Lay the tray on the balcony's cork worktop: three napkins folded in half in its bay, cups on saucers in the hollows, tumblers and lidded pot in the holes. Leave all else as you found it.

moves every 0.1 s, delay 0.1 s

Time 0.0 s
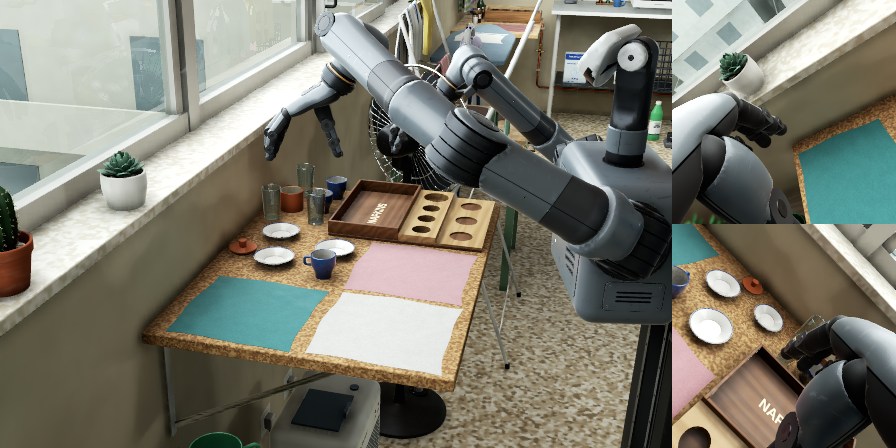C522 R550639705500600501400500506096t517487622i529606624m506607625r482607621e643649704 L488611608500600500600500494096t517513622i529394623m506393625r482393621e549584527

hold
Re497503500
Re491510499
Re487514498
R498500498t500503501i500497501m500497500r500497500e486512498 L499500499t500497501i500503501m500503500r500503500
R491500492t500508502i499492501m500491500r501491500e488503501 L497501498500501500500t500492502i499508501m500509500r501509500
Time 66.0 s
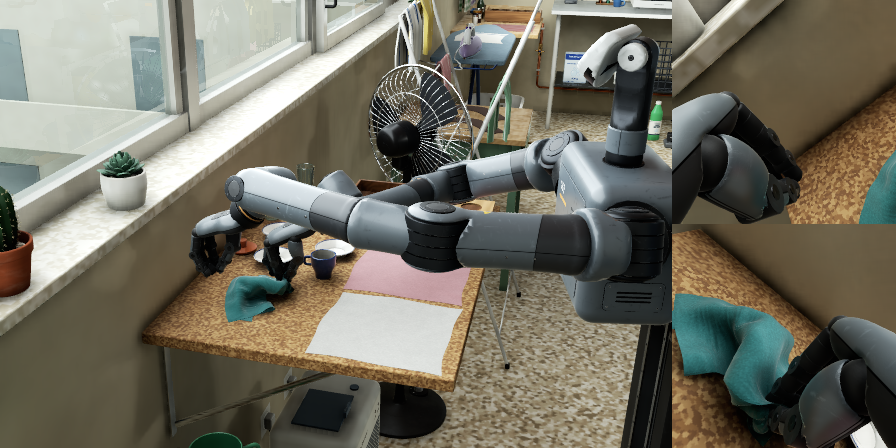C522 R474686631494600499402494521000t515535622i524549625m506555625r487547621e571653684 L446664596489599506594512469000t516460622i524449625m506450624r487448621e539617524

hold
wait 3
Ri498479490
Rt505522491i499486494m500494497r500505501
Rt503502499i501506501m500509500r499514502
Rt502482501i503527501m500521500r497528501
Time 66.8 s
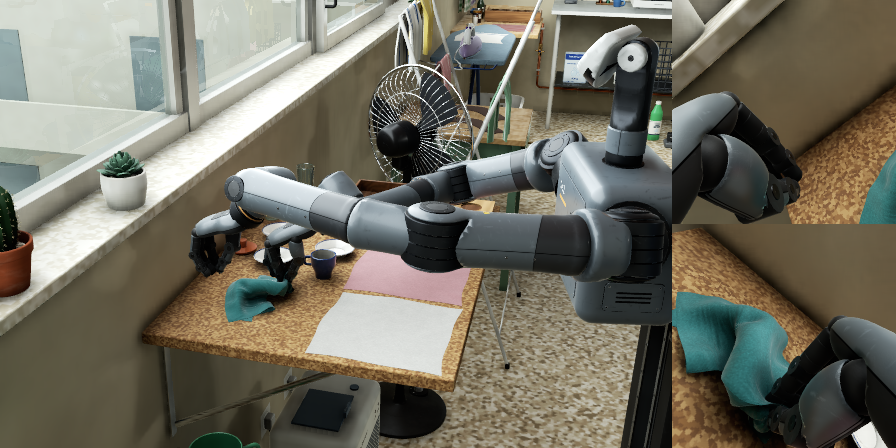C522 R474686631494600499402494521000t515535622i524549625m506555625r487550622e571653684 L446664596489599506594512469000t516460622i524449625m506450624r487448621e539617524

Rt501477501i503531500m500525500r497528499
Rt500477501i503527498m500519500r498520499
Rt500488500r499509498
Rt500496501i500504500r500504499
Lt501497500i500502499
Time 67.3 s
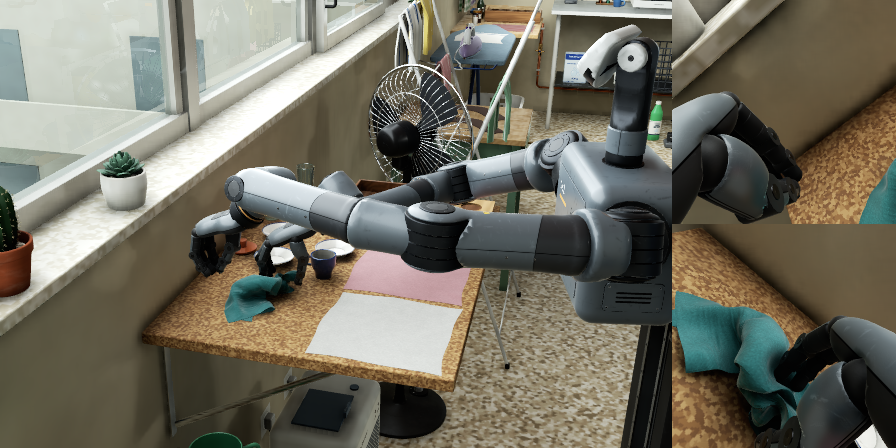C522 R474686631494600499402495521052t517512623i527581624m506581625r484580621e571653684 L446664596489599506594512469000t516460622i524449625m506450624r487448621e539617524

Rt500501500r500501500
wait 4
Lt500498499
hold
hold
Li500502500
hold
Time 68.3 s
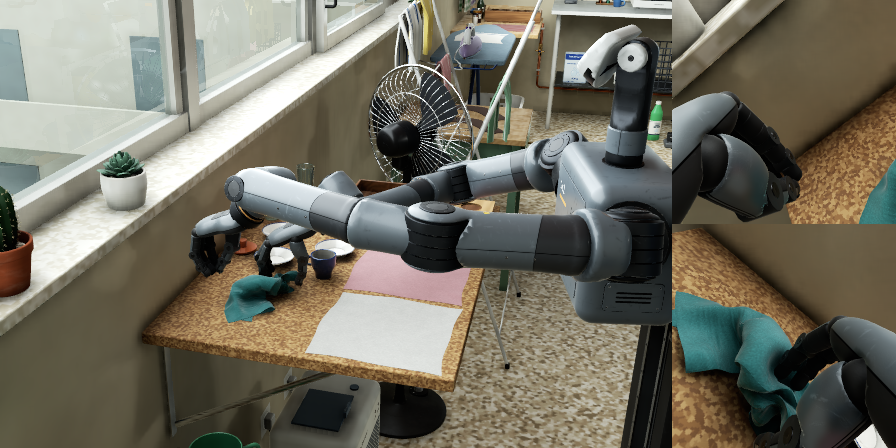C522 R474686631494600499402495521051t517513623i527581625m506581625r484581621e571653684 L446664596489599506594512469000t516459623i524448625m506450624r487448621e539617524

hold
R500495500 Lt501498500i500503499
R500490500
R500485500
R499482501
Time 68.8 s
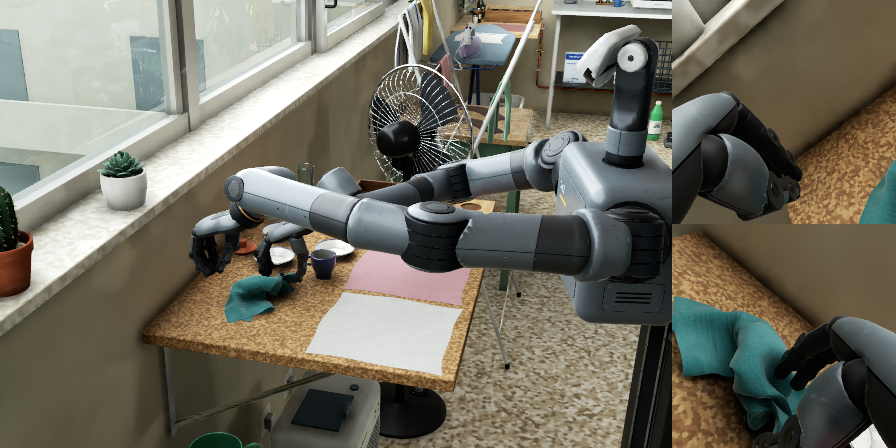C522 R474682631494600499402494521052t517513623i527581625m506581625r484581621e570652684 L446664596489599506594512469000t516459623i524449625m506450624r487448621e539617524

R499482501
R498484501
R495486501500500499500
R491488502499500498500
R487490502499500498500
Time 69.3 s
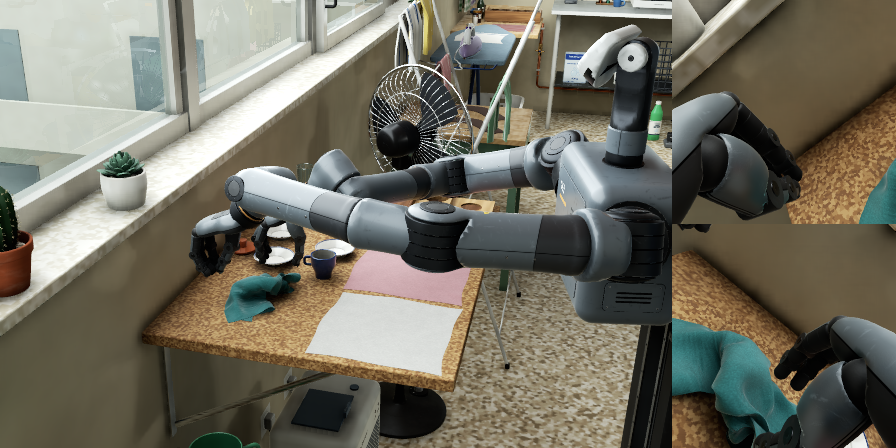C522 R472674632496600498402496521052t517513623i527581625m506581625r484581621e568649683 L446664596489599506594512469000t516459623i524448625m506450624r487448621e539617524

R484490503500500498500 Li500502499
R483492503500500498500 Lt500498499
R484494503499500498500
R487496502
R490497501
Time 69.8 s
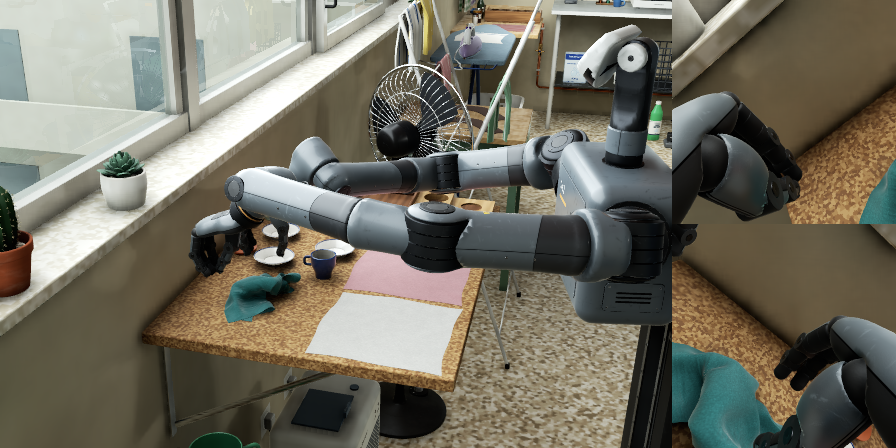C522 R464670633499600497402500521052t517513623i527581625m506581625r484581621e563646678 L446664596489599506594512469000t516459623i524448625m506450624r487448621e539617524

R495499501
Lt501498499
Li500503499
Lt501497500
Lt501498500i500502499
L502502500t501505501i500495501m500493501r499493501
L505504500499499499500t500518501i501484501m500482501r498482501
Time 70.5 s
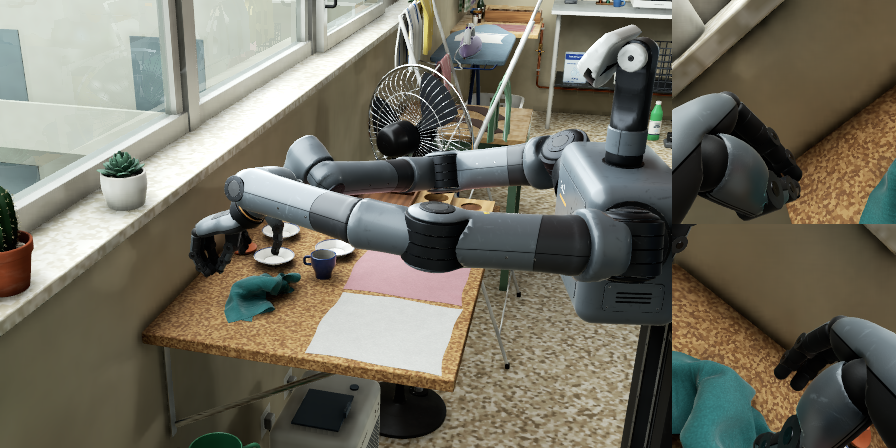C522 R462670633499600497402500521052t517513623i527581625m506581625r484581621e561645677 L447665596489599506594512469000t517460623i524448625m506449624r487447621e539617524

L508506500498498498500t500527501i503471501m500473501r498477501
L510506500497498498500t500523500i502478500m500480500r498478499
L510508500497498498500i501485499m500486499r499486499
L509509500497498497500m500493499
L509509501497498497500r500497500
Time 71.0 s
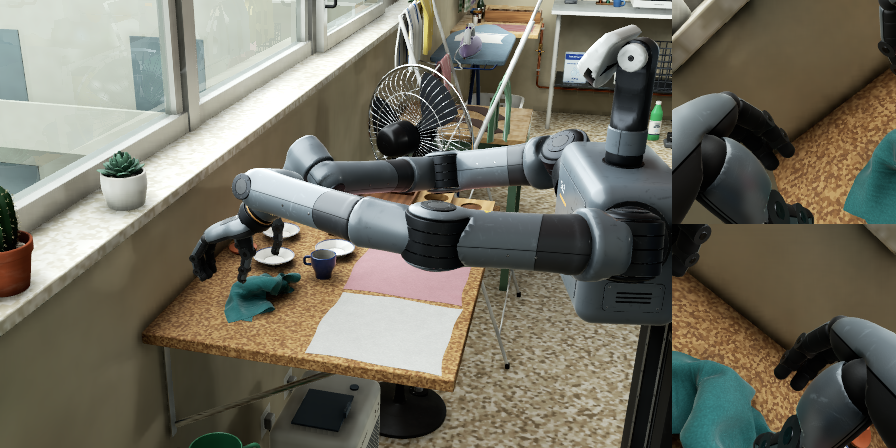C522 R462670633499600497402500521052t517513623i527581625m506581625r484581621e561645677 L451669595493600501596507472049t517487624i527420625m506421624r484420621e539616523

L508509501497498497500
L508509501497499498500
L508510501496498498500
L507510500496497497500
L506510501497498497500
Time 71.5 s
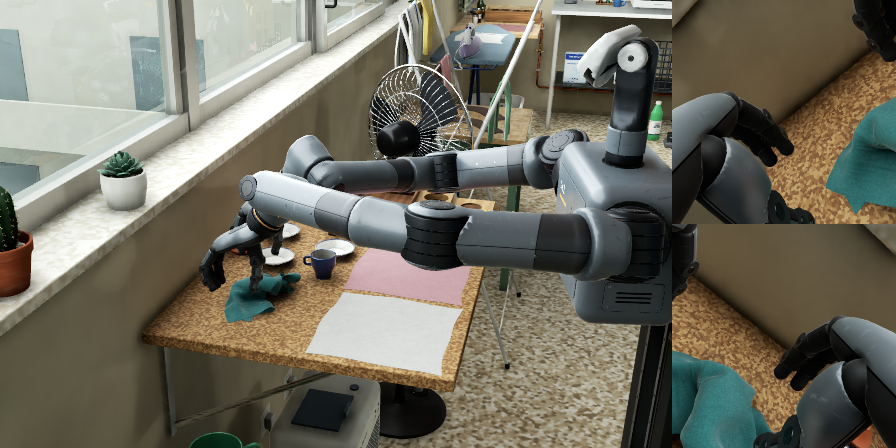C522 R462670633499600497402500521052t517513623i527581625m506581625r484581621e561645677 L456674596498600496597501476052t517487624i527420625m506419624r484419621e539616525

L505510501497498498500
L504511501497498498500
L504510501497498498500
L504511500498498498500
L503511500
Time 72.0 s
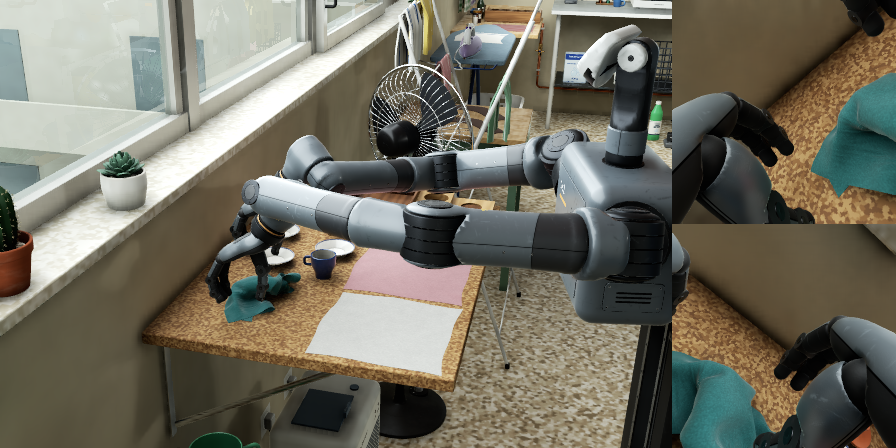C522 R462670633499600497402500521052t517513623i527581625m506581625r484581621e561645677 L458680596502600491598496479052t517487624i527420625m506419624r484419621e539618528

L503512500499500499500
L502512501
L502512501500500500500
L502511500
L502509500
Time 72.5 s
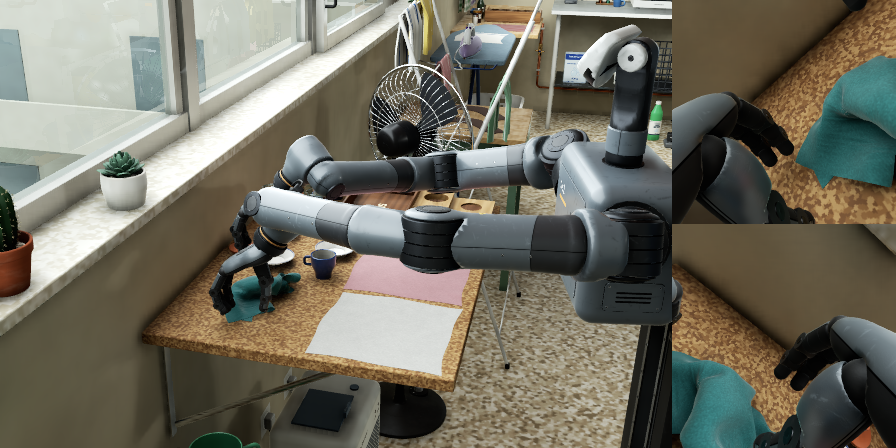C522 R462670633499600497402500521052t517513623i527581625m506581625r484581621e561645677 L459686596503599490598495479052t517487624i527420625m506419624r484419621e539621529

L501507500
L500505500
hold
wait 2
L501500500
L501501500
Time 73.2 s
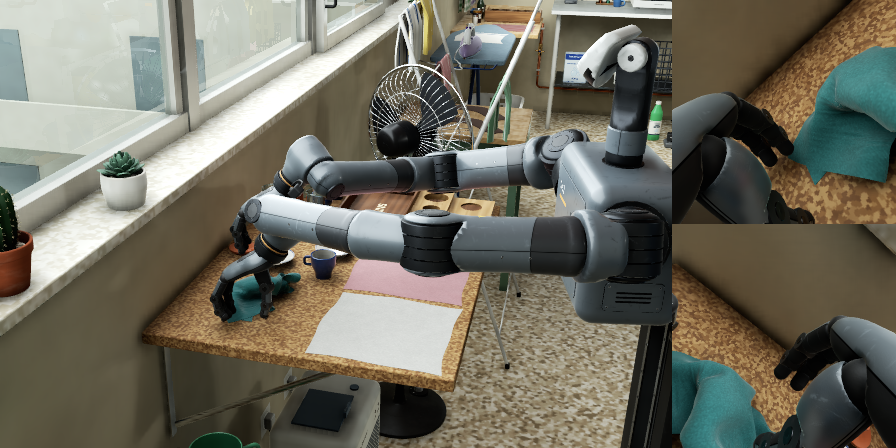C522 R462670633499600497402500521052t517513623i527581625m506581625r484581621e561645677 L460689596503599490598495479052t517487624i527420625m506419624r484419621e539622529

L500502500
L500503500
L500503500
L500502500
L500502499
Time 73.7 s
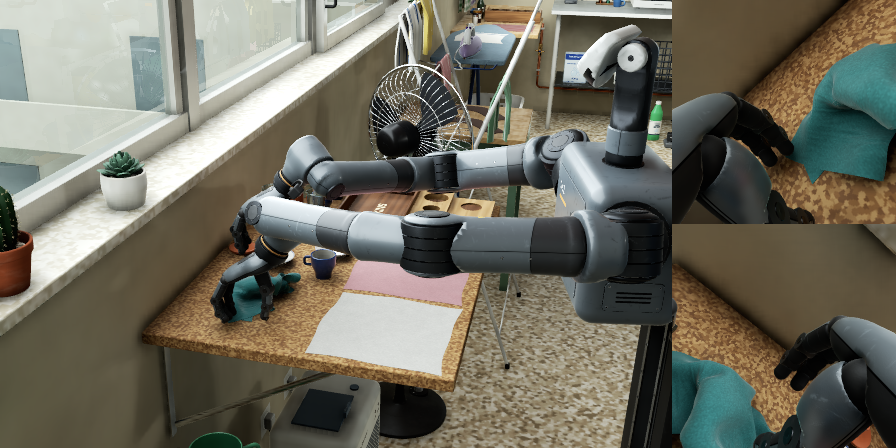C522 R462670633499600497402500521052t517513623i527581625m506581625r484581621e561645677 L460690596503599490598495479052t517487624i527420625m506419624r484419621e539622529

L501502499
hold
L500501500
hold
hold
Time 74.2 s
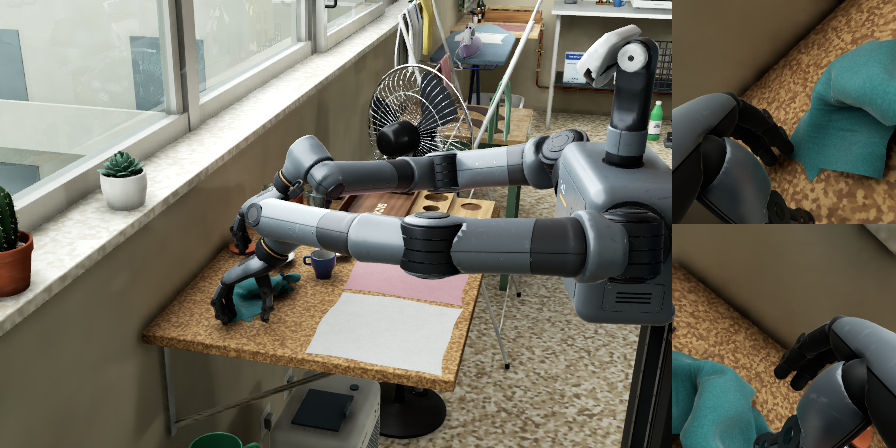C522 R462670633499600497402500521052t517513623i527581625m506581625r484581621e561645677 L460691596503599490598495479052t517487624i527420625m506419624r484419621e539623529

hold
L499500499
L497501496
L495502494
L494502494
L495502494
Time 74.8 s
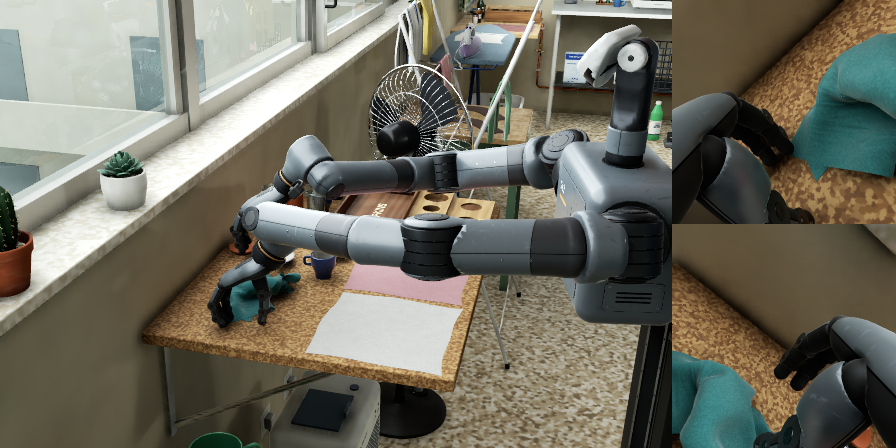C522 R462670633499600497402500521052t517513623i527581625m506581625r484581621e561645677 L458692594503599490598495479052t517487624i527420625m506419624r484419621e539623529

L495502495
L495502494
L495503493i500499500
L494503492i500498500
L494503492
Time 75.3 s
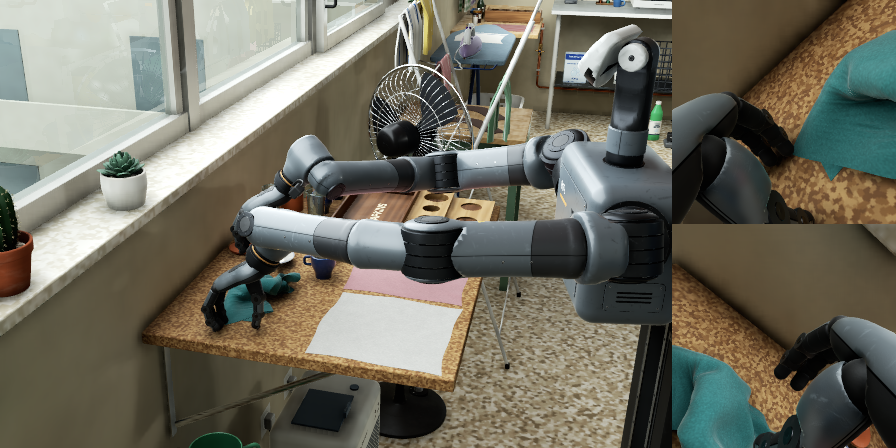C522 R462670633499600497402500521052t517513623i527581625m506581625r484581621e561645677 L456692592503600491598495479051t517487624i526421625m506419624r484419621e539624528

L494503493
L493503492i500497500
L494503492
L494503493i500496500
L493502492
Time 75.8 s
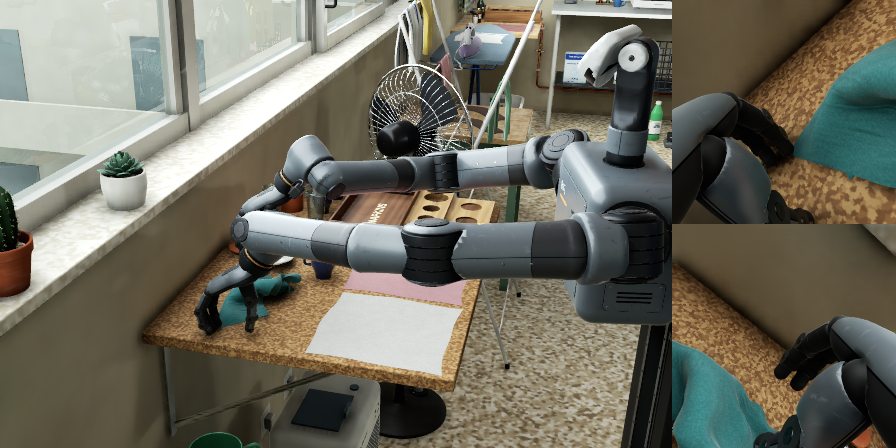C522 R462670633499600497402500521052t517513623i527581625m506581625r484581621e561645677 L452692588503600491598495479051t517487624i527420624m506419624r484419621e539625528

L493503492i500496500
L494503493
L494503493
L494503492i500496501
L494503492
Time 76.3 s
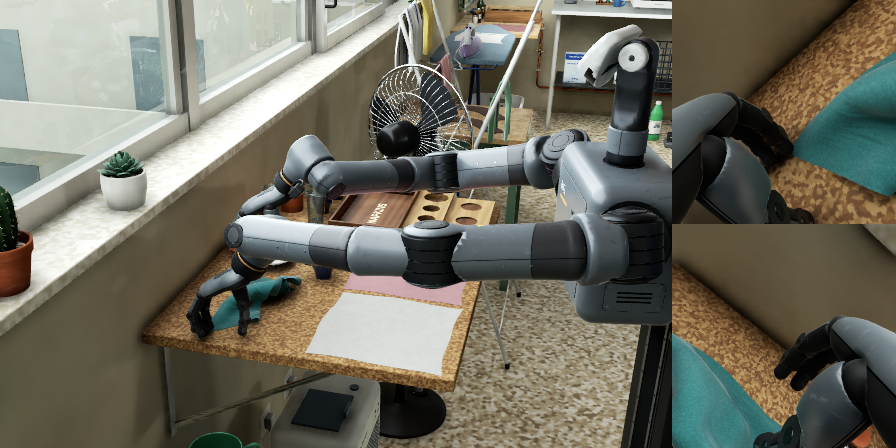C522 R462670633499600497402500521052t517513623i527581625m506581625r484581621e561645677 L450692585503600491598495479052t517487624i527419624m506419624r484419621e539626528

L495503493
L497503496
hold
Li500498500
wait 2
R499503501500500499500t500506500i499494500m500494500r501494500 L499501497t500494500i500504500m500505500r501506500
R498507503500500498500t500511500i499489499m500489500r501489500 L499499498t500489500i499510500m500511500r501511500
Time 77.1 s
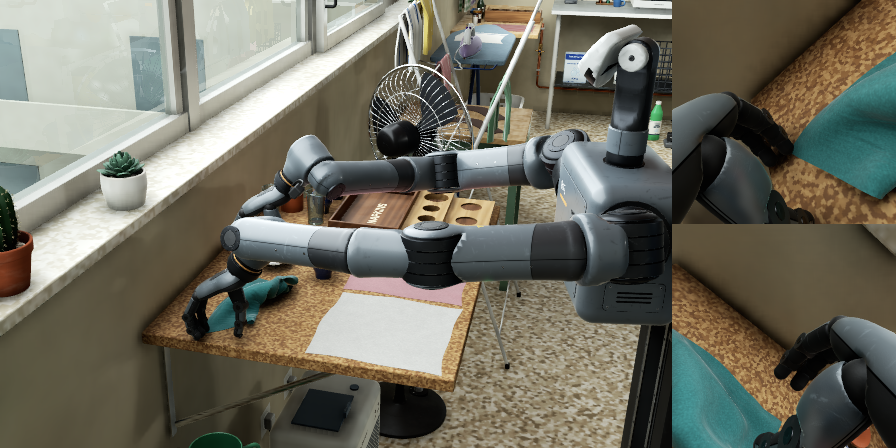C522 R462670633499600497402500521051t517513623i527581625m506581625r484581621e561645677 L448692584503600491598495479052t517487624i527419625m506419624r484419621e539626528

R498511504500501498500t500504500i500495500m500495500r501494500 L499496499t500488500i499512500m500512500r501511500
R498512505500502498500t500509499i500496499m500498499r501494500 L500492501t500497500i500502500m500501500r500504500
R498512506500502497500t500499500i500498500m500498500r500498500 L500490501t501486497i499507498m500503499r500504500
R499511506500502497500t500503500i500495500m500495500r500496500 L500491502t500498500i500503500m500502500r500502500
R499510504500502497500t500502500e499498499 L500494501t501492498i499508498m500504499r500505500
